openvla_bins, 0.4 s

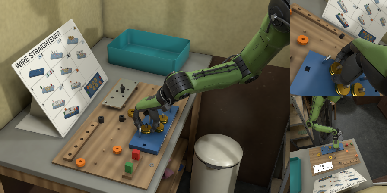R 3 104 1222, -2 83 55, -86 -30 42, 31, tips 15 23 124, 24 69 125, 6 69 125, -10 43 56. Base. Camera 808, 2 -83 -55

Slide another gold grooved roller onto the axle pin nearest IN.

128 127 127 128 128 128 87 128 116 130 129 135 130 128 134 130 128 128 128 128 128 128
